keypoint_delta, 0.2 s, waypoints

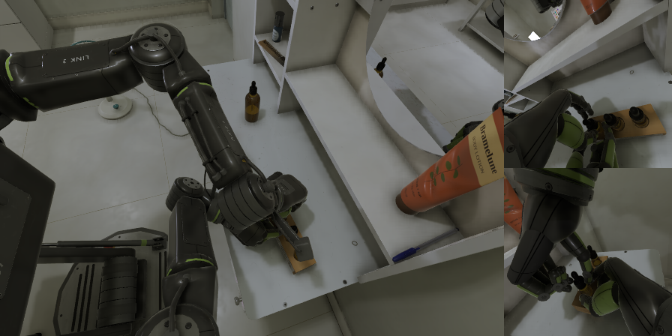R 87 555 198, 78 48 39, 45 -1 -89, 7, tips 15 33 123, 16 65 125, 7 45 62, -10 43 56, -22 41 51. L 94 522 200, 1 100 0, -74 0 -68, 27, tips 15 -26 124, 24 -68 125, 6 -68 125, -10 -40 66, -21 -39 59. Base. Camera 594, 4 86 51, 100 -4 0

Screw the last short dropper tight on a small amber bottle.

R500502499503502493497502506t502539479i509455472m500500500r500499500l501500500 L500500499510501486486501514t500500500i500500500m500500500r500500499l500500500 B500500500
